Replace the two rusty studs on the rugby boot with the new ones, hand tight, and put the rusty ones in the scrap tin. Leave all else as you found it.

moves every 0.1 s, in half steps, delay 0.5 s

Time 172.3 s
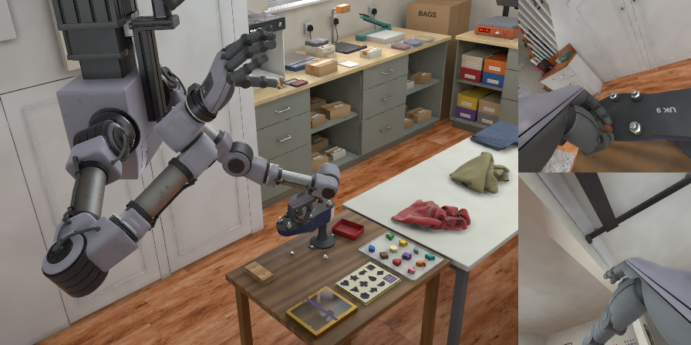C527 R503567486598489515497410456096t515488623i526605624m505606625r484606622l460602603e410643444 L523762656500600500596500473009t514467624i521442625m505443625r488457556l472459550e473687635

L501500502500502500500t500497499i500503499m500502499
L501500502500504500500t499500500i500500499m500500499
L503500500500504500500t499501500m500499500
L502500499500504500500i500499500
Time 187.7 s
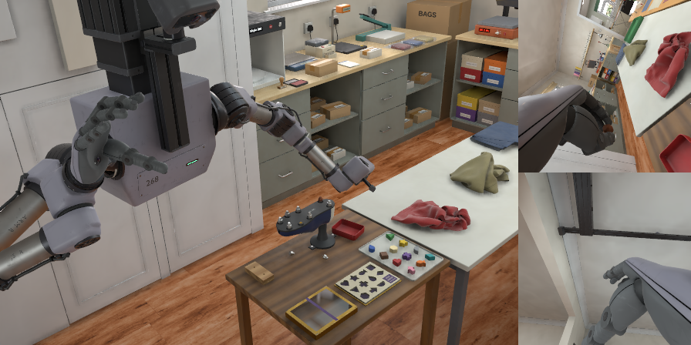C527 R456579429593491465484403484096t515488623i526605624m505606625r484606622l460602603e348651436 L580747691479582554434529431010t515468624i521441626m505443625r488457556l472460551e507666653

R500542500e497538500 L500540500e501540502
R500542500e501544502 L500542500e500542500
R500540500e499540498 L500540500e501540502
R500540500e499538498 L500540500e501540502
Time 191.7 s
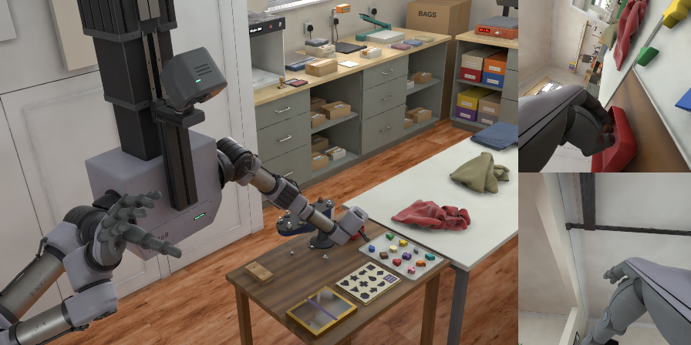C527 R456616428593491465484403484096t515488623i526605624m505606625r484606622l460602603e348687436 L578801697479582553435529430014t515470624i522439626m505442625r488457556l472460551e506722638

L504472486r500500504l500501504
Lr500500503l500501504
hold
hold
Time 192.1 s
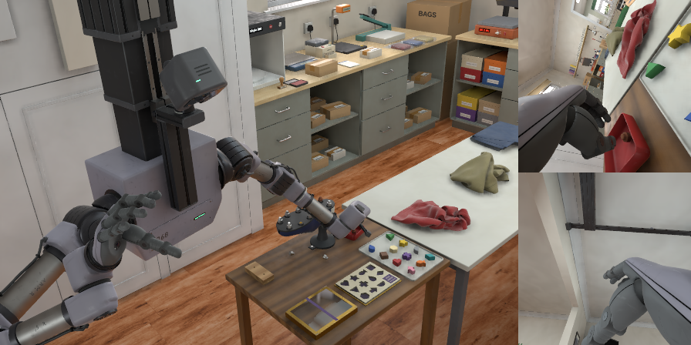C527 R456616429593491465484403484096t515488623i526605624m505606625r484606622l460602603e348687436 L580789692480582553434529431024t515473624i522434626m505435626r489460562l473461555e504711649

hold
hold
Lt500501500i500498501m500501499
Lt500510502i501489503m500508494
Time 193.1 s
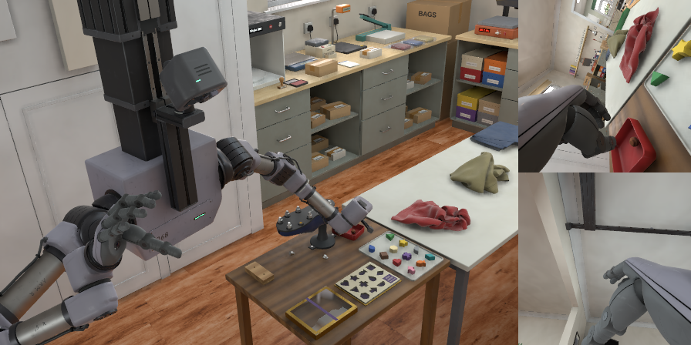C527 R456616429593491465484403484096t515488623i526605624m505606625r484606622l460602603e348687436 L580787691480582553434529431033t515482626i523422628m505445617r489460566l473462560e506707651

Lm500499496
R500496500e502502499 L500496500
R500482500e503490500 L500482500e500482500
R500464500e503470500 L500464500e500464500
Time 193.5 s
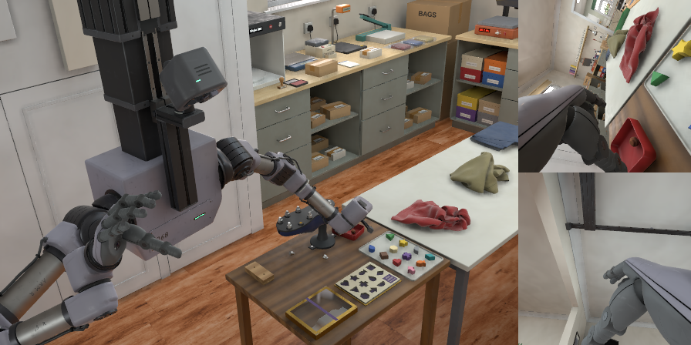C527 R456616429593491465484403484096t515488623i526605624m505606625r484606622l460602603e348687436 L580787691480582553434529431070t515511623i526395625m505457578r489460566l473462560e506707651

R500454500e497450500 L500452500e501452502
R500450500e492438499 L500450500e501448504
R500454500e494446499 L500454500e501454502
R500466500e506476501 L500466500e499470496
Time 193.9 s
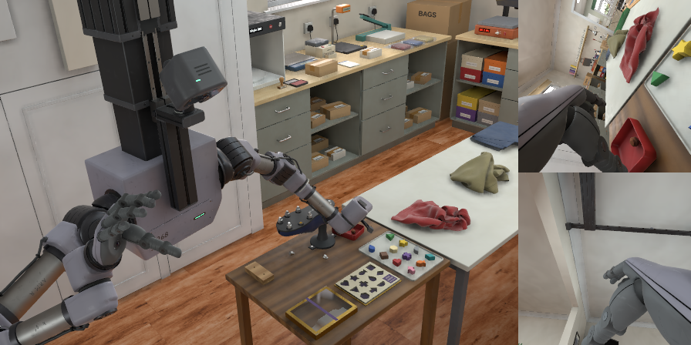C527 R456613429593491465484403483096t515488623i526605624m505606625r484606622l460602603e348686436 L580784691480582553434529431071t515512623i526395625m505456574r489460566l473462560e506705651

R500484500e507496502 L500482500e498486494
hold
hold
hold
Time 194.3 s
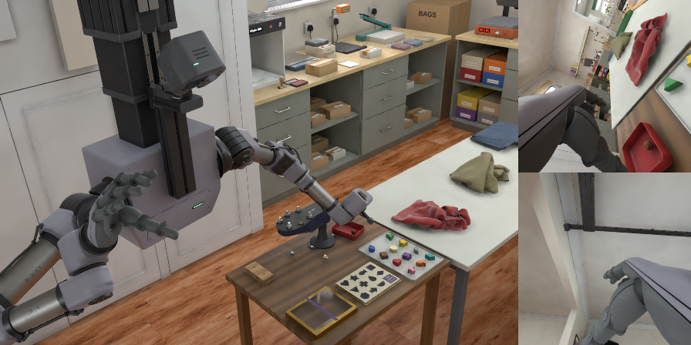C527 R456604429593491465484403484096t515488623i526605624m505606625r484606622l460602603e347675436 L580776691480582553434529431071t515512623i526395625m505456574r489460566l473462560e506695652

R500498500
hold
hold
L501498502501502502500t500498501
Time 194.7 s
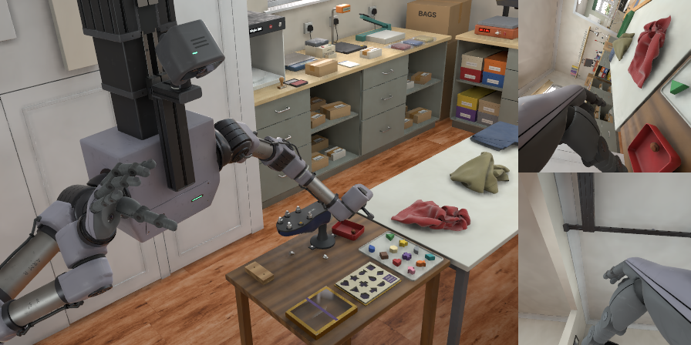C527 R456602429593491465484403483096t515488623i526605624m505606625r484606622l460602603e348675436 L580773691480582553434529431071t515512623i526395625m505456574r489460566l473462560e505693651

L502492512506502501500t500491502i500504501
L501482527510504500500t499487501i499507501
L502464547520508499500t500486501i499509501
L506446565528512500500t500489500i499510500
L511430576534516501500t500490500i499510500
L511420584540520501500t500490500i499510500
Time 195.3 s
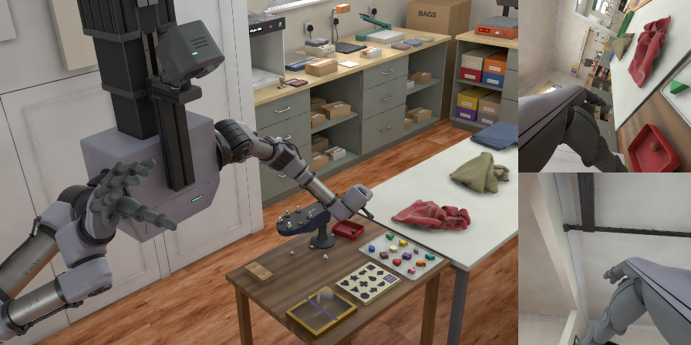C527 R456602429593491465484403484096t515488623i526605624m505606625r484606622l460602603e348674436 L580773692480581555433529432068t515510624i526396625m505456574r489460566l473462560e506693651

L513414582545524505500t500489500i499510500
L508412576549528507500t500489500i499511500
L497414572555532507500t500491500i499511500
L480420573562536509500t500493500i499511500
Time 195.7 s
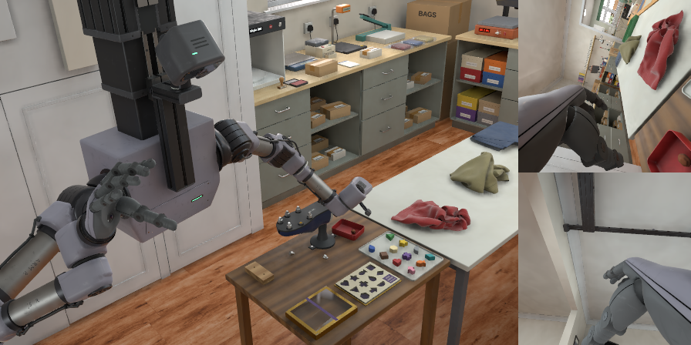C527 R456602429593491465484403484096t515488623i526605624m505606625r484606622l460602603e348675436 L581764703484572567429539441048t515495625i525408626m505456574r489460566l473462560e506688654

L450444569560538513500t500494500i500506500
L424466565556540519500t500498500i500506500
L399498553546538525500i500502500
L390528535534534529500t500496499i499507499m500500499r500500499l500500499
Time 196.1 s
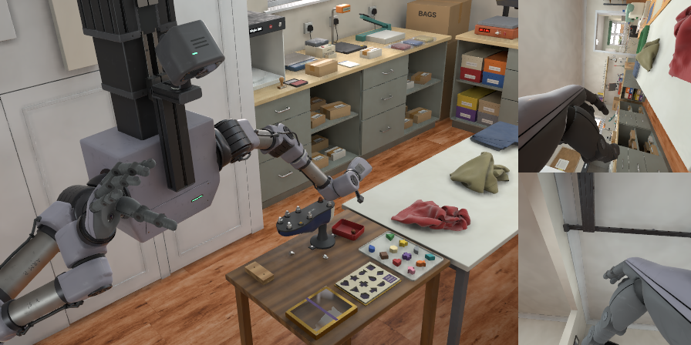C527 R456602428593491465484403484096t515488623i526605624m505606625r484606622l460602603e348675436 L584745720496546589419551470029t515482625i523421626m505456574r489460566l473462560e505680659

L388556514522530534500t500499500i500502500m500500499r500500501l500500499
L395572498512526534500t500499500m500501500r500500501l500500501
L404578483505524532500m500500501l500500501
L408584472502522532500i500499500
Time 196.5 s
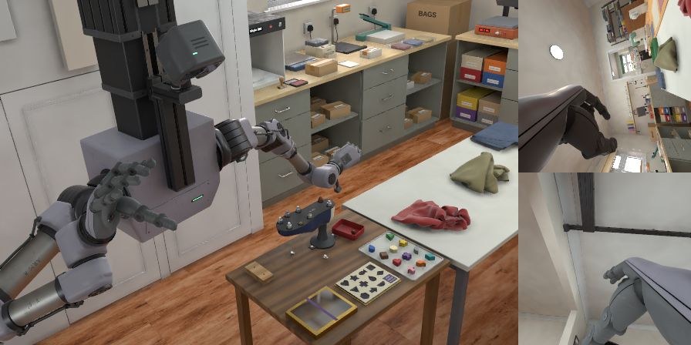C527 R456602429593491465484403483096t515488623i526605624m505606625r484606622l460602603e348675436 L574733734519507598412545514018t515476625i523430626m505456574r489460566l473462560e494681662

L414584461498520530500r500500499
L419584455494520528500
L423582446490522526500
L428580440489522524500
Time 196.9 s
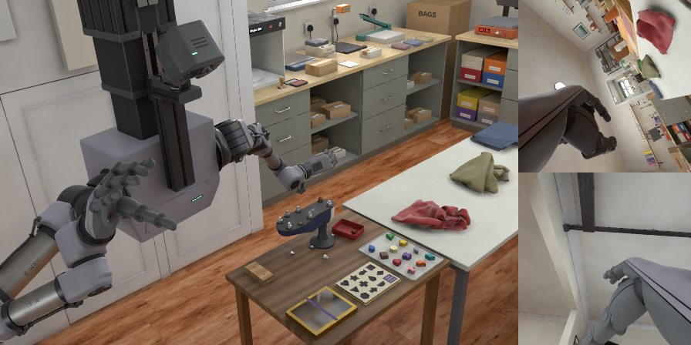C527 R456602429593491465484403483096t515488623i526605624m505606625r484606622l460602603e348675436 L550747736541501591410518540015t515475624i522433626m505457574r489460567l473463560e480685663

L433578433486522524500
L435576426483522524500
L440572420481522521500
L445568413480524519500
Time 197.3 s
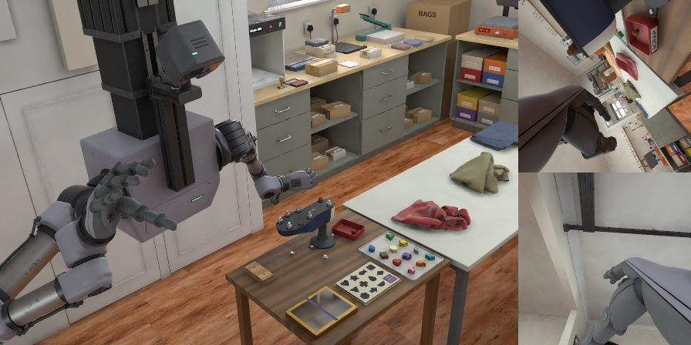C527 R456602429593491465484403483096t515488623i526605624m505606625r484606622l460602603e348675436 L534763727552511585414502552016t515475625i522432626m505456575r489460566l473462560e471689662

L450562407477526519500
L453558401474528519500
L459550402471530518500
L465542402471530518500
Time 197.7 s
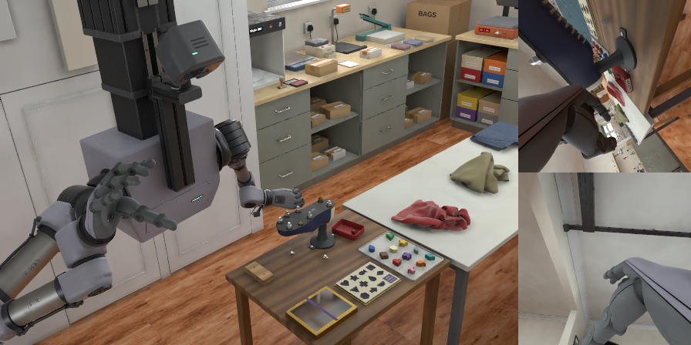C527 R456602429593491465484403483096t515488623i526605624m505606625r484606622l460602603e348675436 L521779713561528574424495565016t515475625i522432626m505456575r489460566l473462560e464691660

L470530409471528518500
L474522418471526516500
L480516428474524513500
L485512437477520513500
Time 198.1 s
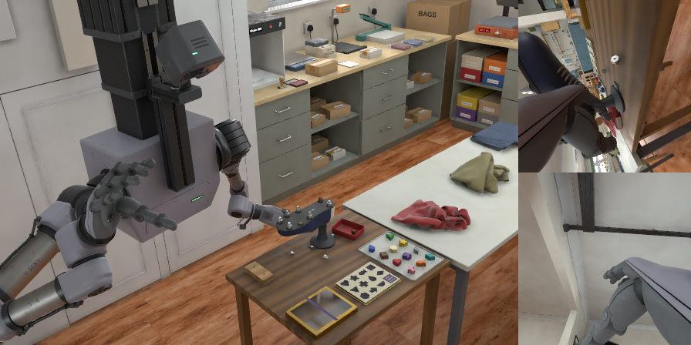C527 R456602429593491465484403484096t515488623i526605624m505606625r484606622l460602603e348675436 L509794690569550553440498580016t515475625i522432626m505456575r489460566l473462560e460694658

L490506456485516510500
L493502475489510506500
L498500488
hold
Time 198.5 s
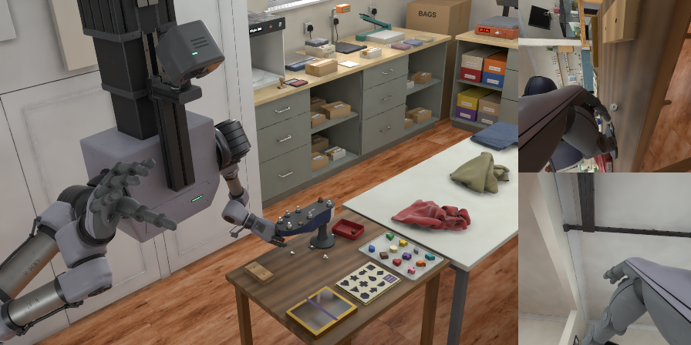C527 R456602429593491465484403484096t515488623i526605624m505606625r484606622l460602603e348675436 L503800672570565529456509589016t515475625i522432626m505456575r489460566l473462560e459693658

hold
hold
L500500500
hold
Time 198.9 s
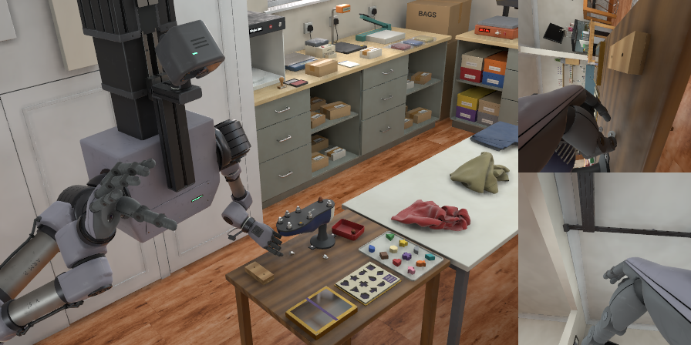C527 R456602429593491465484403483096t515488623i526605624m505606625r484606622l460602603e348675436 L501801665569570518462514591016t515475625i522432626m505456575r489460566l473462560e460693659

hold
L517506505498502501500
L532514510498504501500
L544516513500504500500
L541516513
L534512511
L528510509
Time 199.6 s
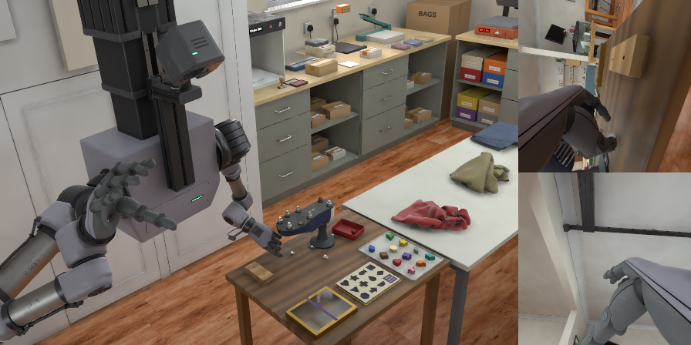C527 R456602429593491465484403483096t515488623i526605624m505606625r484606622l460602603e348675436 L501801665569571518462514591016t515475625i522432626m505456575r489460566l473462560e461694658

hold
L504502502
hold
L500500500500502500500
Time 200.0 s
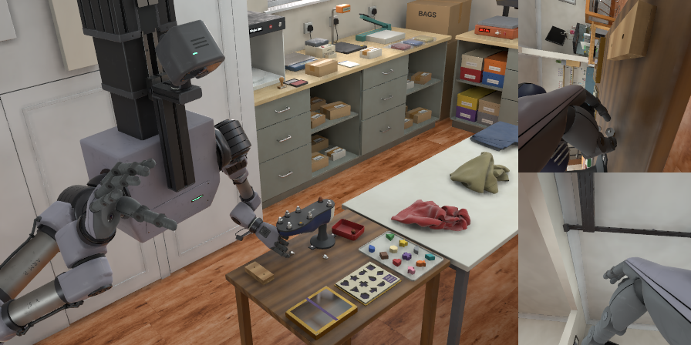C527 R456602429593491465484403484096t515488623i526605624m505606625r484606622l460602603e348675436 L510805667569571516464515592016t515475625i522432626m505456575r489460566l473462560e467699656

hold
hold
hold
Lt500496500i500504500
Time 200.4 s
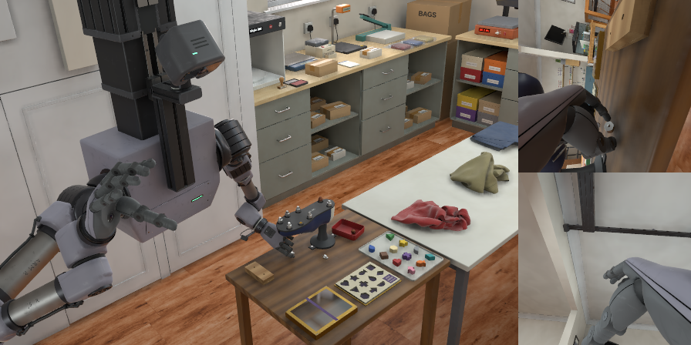C527 R456602429593491465484403484096t515488623i526605624m505606625r484606622l460602603e348675436 L512805668569571516464514592015t515475624i522432626m505456575r489460566l473462560e469700655

Lt500495500i499506500
Lt500495500
Lt500495500i499506500
Lt500496500i499506500
Lt500495500i499506500
Lt501496499i500505498m500500499l500500499
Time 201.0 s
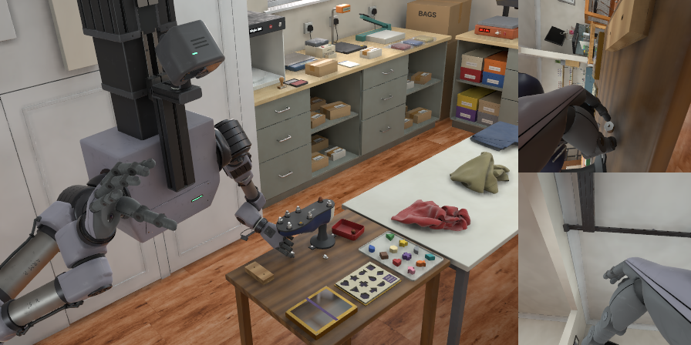C527 R456602429593491465484403483096t515488623i526605624m505606625r484606622l460602603e348675436 L512805668569571515465514592011t515472624i522436626m505456575r489460566l473462560e469700655

Lt501492497i499508496m500500497r500500498l500500498
Lt502488496i499512495r500500497l500500497
Li499511496m500500497r500500497
Li499512496m500500497r500500497l500500498
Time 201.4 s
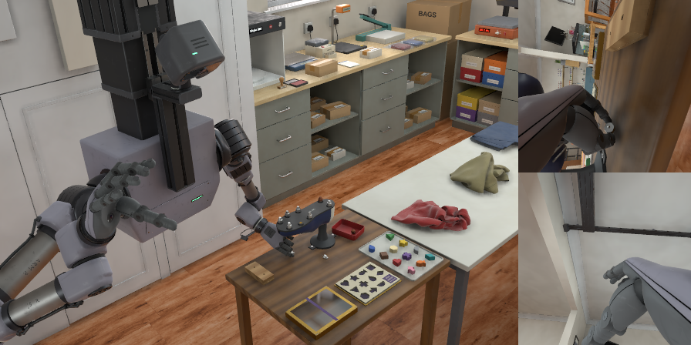C527 R456602429593491465484403484096t515488623i526605624m505606625r484606622l460602603e348675436 L512805668569571515465514592005t515469625i522440627m505456575r489460566l473462560e469700655

Lm500500497r500500497l500500498
Lm500500497r500500497l500500498
hold
Li499511496m500500497r500499497l500500498
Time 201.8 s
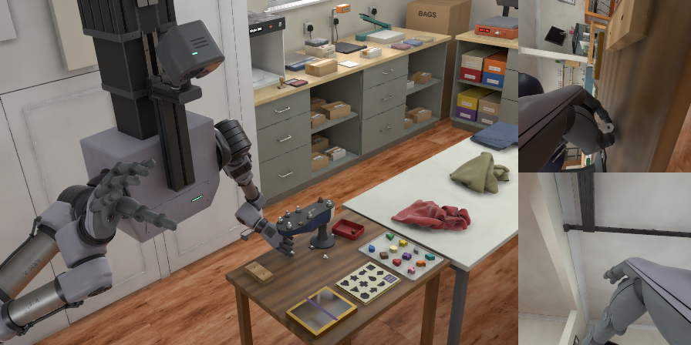C527 R456602429593491465484403483096t515488623i526605624m505606625r484606622l460602603e348675436 L512805668569571515465514592004t514468624i521441626m505456572r489460564l473462558e469700655

L496496498
L489490496m500500497r500499498l500499498
L474486493
L460486489m500499498r500499499l500499498
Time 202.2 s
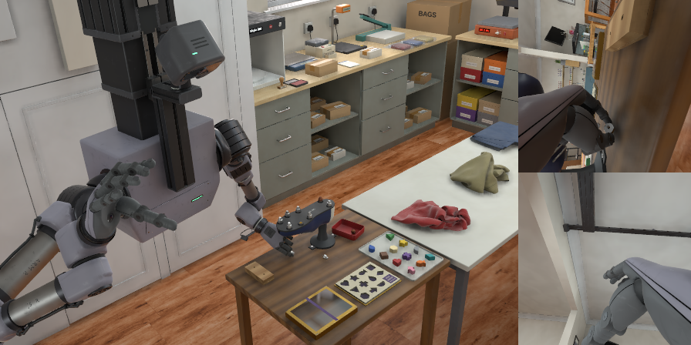C527 R456602429593491465484403484096t515488623i526605624m505606625r484606622l460602603e348675436 L512805668569571515465514592004t514468624i521441626m505456568r489460560l473462555e469700655

L455488485
L457490486
L471492490t503488497m500499499r500499499l500499499
L486496496
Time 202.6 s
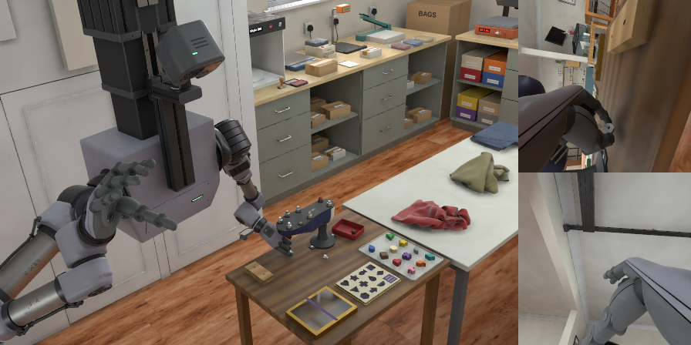C527 R456602429593491465484403484096t515488623i526605624m505606625r484606622l460602603e348675436 L509803667569571515465514592004t514468624i521441626m505456564r488459557l473462553e467697657

hold
L500500500
hold
hold
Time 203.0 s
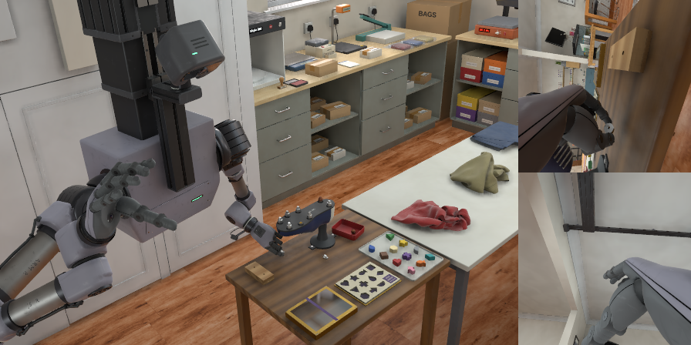C527 R456602429593491465484403484096t515488623i526605624m505606625r484606622l460602603e348675436 L501802665569571515465514592005t514468624i521441626m505455563r488458556l473461551e461694659

L496496473494490492500
L491490441486478483500
L489482411480462472500
L499472398478452464500
L517464391476444458500
L534460395478442456500
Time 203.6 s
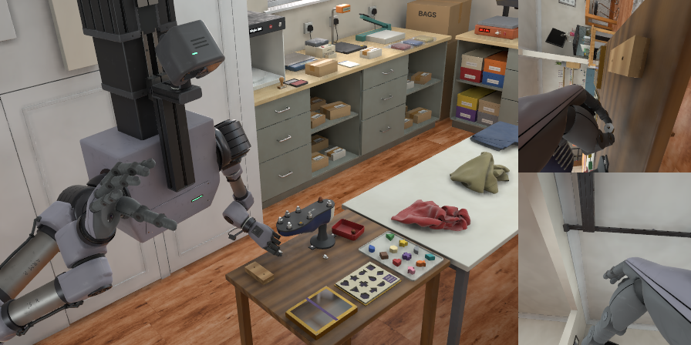C527 R456602429593491465484403483096t515488623i526605624m505606625r484606622l460602603e348675436 L501801664569571515464515592005t514468624i521441626m505454563r488457556l472460551e460694658

L550458400480438460500
L562460398480436462500
L567464399479436471500
L573468397478436479500
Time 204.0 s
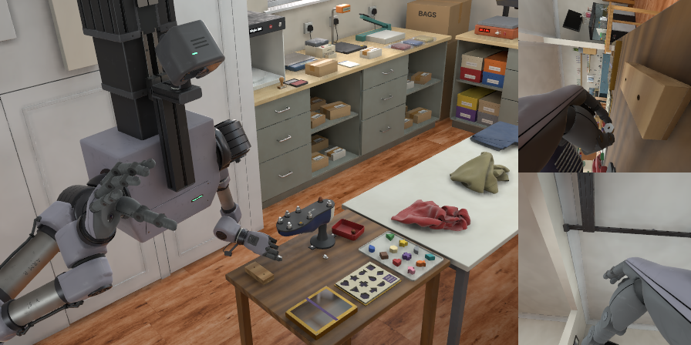C527 R456602429593491465484403483096t515488623i526605624m505606625r484606622l460602603e348675436 L500796646577558527445536576005t514468624i521441626m505454563r488457556l472460551e445698651

L577476399477434490500
L581484403476432499500
L583496402478432508500
L582506405483436517500
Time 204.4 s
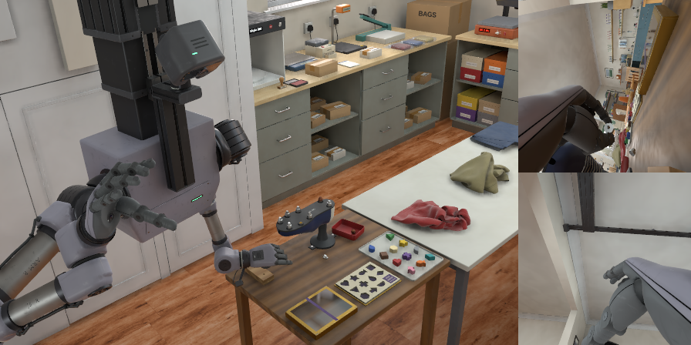C527 R456602429593491465484403483096t515488623i526605624m505606625r484606622l460602603e348675436 L513787624570543557432565534005t514468624i521441626m505454563r488457556l472460551e437711635

L575512408487444526500
L568512416490452532500t504488496l500499500
L556510426495460535500
L546506442498470532500
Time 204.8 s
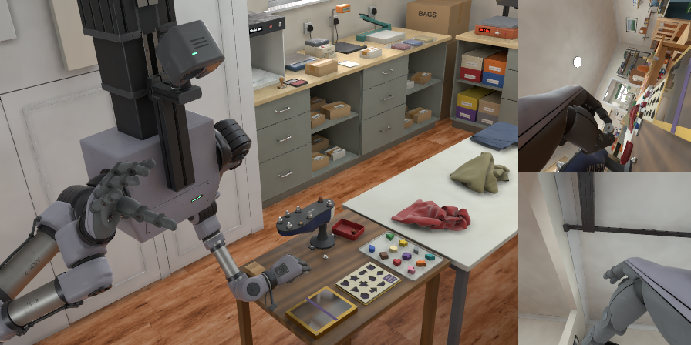C527 R456602429593491465484403484096t515488623i526605624m505606625r484606622l460602603e348675436 L526783606542551575428569493005t514468624i521441626m505454563r488457556l472460551e444727610

L526502469499484521500
L510502490
hold
hold
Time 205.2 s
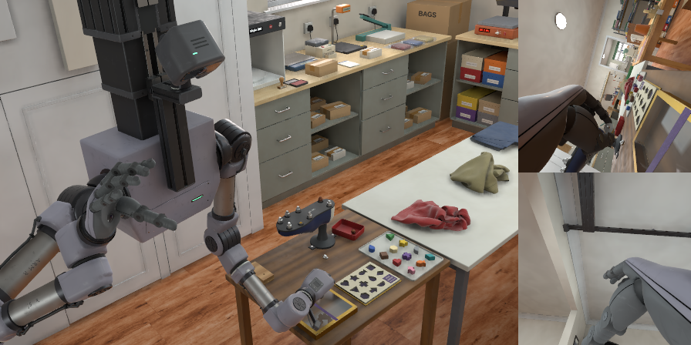C527 R456602429593491465484403484096t515488623i526605624m505606625r484606622l460602603e348675436 L539786588501562578426553459005t515468624i521441626m505454563r488457556l472460551e466736585

B500500501
B501500507
B502499518
B504498531
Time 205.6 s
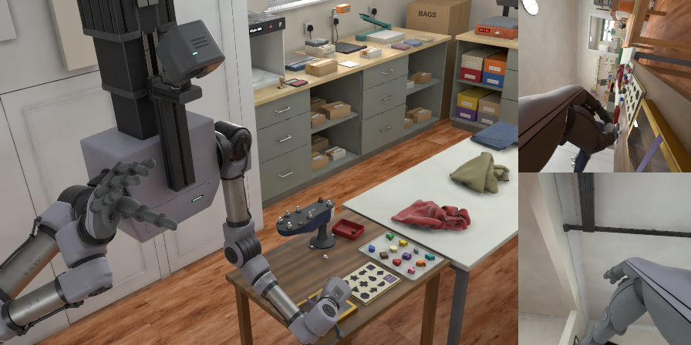C527 R456602429593491465484403483096t515488623i526605624m505606625r484606622l460602603e348675436 L543787582485561578424543451005t515468624i521441626m505454563r488457556l472459551e474735579

B506497544
B508496556
B509496565
B510496572
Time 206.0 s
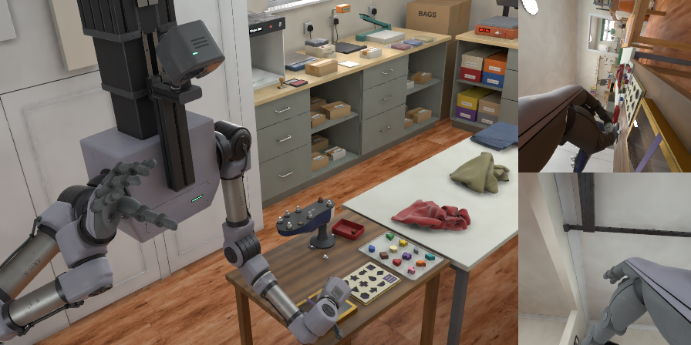C527 R458602429594491467484403483096t515488623i526605624m505606625r484606622l460602603e351675434 L543787583484561577425543450005t515468624i521441626m505454563r488457556l472459551e473735580

B511496576
B511496579
B511495581
B510495577
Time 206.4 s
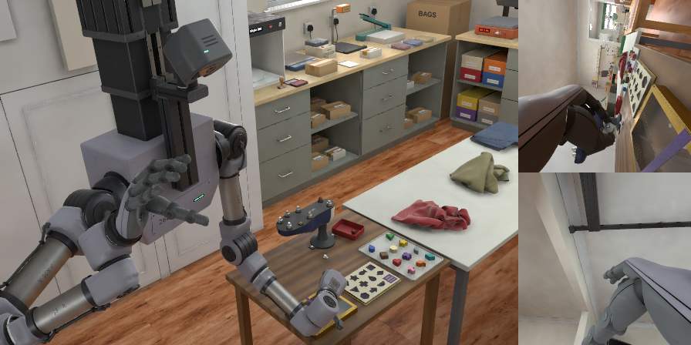C527 R475602431597491480487403481096t515488623i526605624m505606625r484606622l460602603e371675421 L539787596474561574432543440005t515468624i521441626m505454563r488457556l472459551e469735584

B510496571
B509497565
B508497556
B506497544
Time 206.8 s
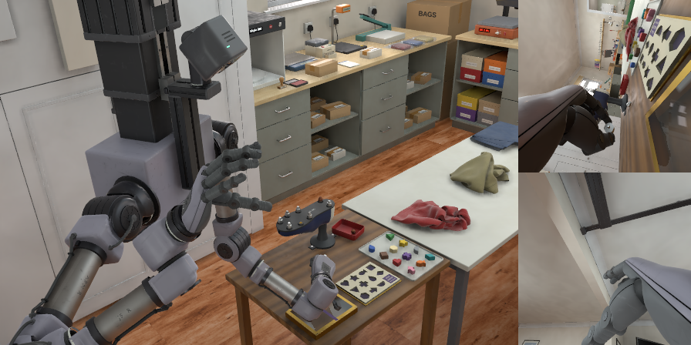C527 R503602441600491502491403479096t515488623i526605624m505606625r484606622l460602603e404675408 L528787616458562567447543427005t515468624i521441626m505454563r488457556l472459551e463735588

B504498531
B502499518
hold
Lt502488497
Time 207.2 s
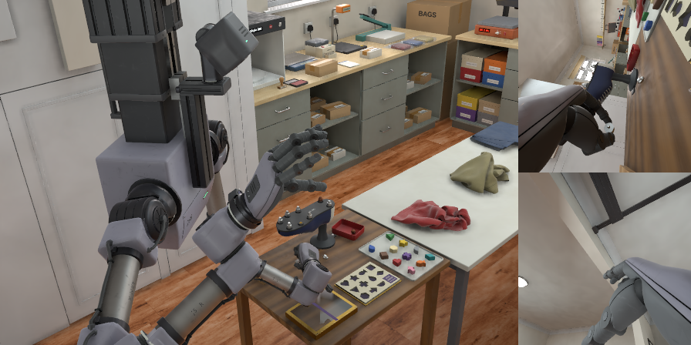C527 R527602457597491523496403477096t515488623i526605624m505606625r484606622l460602603e434675403 L514787633444562556464543417005t515468624i521441626m505454563r488457556l472459551e457735591

hold
hold
hold
L519512492484494503500
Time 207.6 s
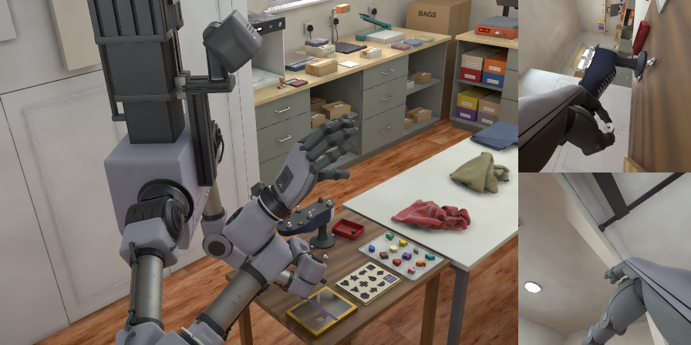C527 R534602462595491530498403477096t515488623i526605624m505606625r484606622l460602603e444675402 L509787637441561552470543415005t515468624i521441626m505454563r488457556l472459551e455735592

L540528486465486505500
L556542480458484506500
L549550478463488505500
L526556484476492502500
